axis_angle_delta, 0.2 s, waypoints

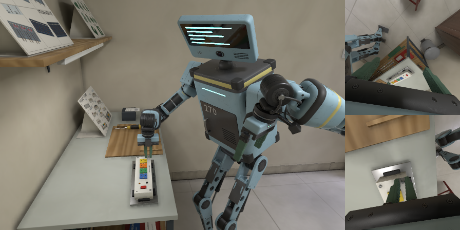R 401 -193 59, 1 0 -100, -91 42 0, 14. L 341 401 363, 5 -25 -97, 98 18 0, 110. Base. Camera 881 819 715, -49 -79 -35, -85 52 2

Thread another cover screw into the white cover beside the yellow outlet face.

right position: 0.0 0.0 0.6; rotation: -0.11 -0.09 0.99 0.4
left position: 0.1 0.0 0.0; rotation: 0.25 0.32 0.92 0.9
base: 0.0 0.0 0.0
